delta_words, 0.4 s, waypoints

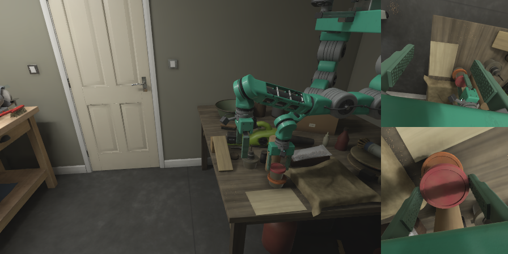R 424 672 922, -1 100 -1, -100 -1 2, 81. L 193 454 767, 0 100 0, 2 0 100, 104. Base. Camera 771, -1 42 91, 100 3 0

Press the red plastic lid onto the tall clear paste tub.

R right 2 down 2 away 1 ccw 1 open 19 L right 1 B500500500
